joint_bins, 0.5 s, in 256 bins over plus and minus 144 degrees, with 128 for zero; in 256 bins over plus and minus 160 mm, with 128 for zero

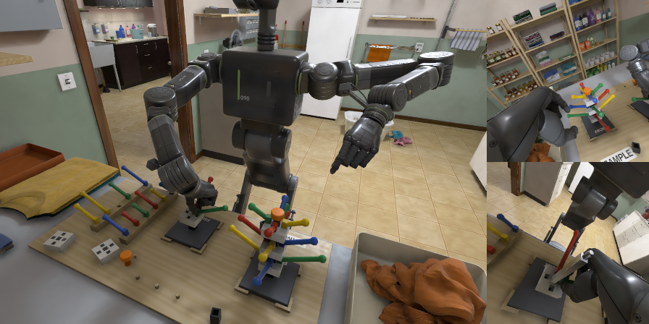R joints 80 1 -99 49 113 -102 -124, 442 -30 111, 2 -12 -99, -99 10 -3, 0, tips 15 37 124, 16 58 125, 7 44 67, -10 41 59, -20 38 55. L joints 59 110 -61 137 80 -28 44, 354 330 312, 25 -35 -91, -96 0 -26, 18, tips 15 -24 124, 15 -69 125, 7 -43 74, -10 -40 66, -21 -39 59. Torso joints 376. Base. Camera 957 341 644, -79 -34 -50, -41 91 2

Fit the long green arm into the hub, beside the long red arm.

128 128 129 127 128 127 127 0 128 128 128 128 128 128 128 128 128 128 128 128 128 128 128 128 128 128 128 128 128 128 47 128 128 128 128 128 128 128 128 128 128 128 128 128 128 128 128 128 128 128
